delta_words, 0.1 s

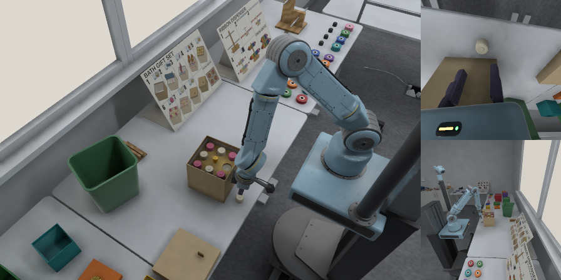R 115 990 607, -7 100 2, -21 0 -98, 45. Base. Camera 1093, 0 76 65, 100 -1 0

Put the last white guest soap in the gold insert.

R down 27 tipaway 0 B500500500
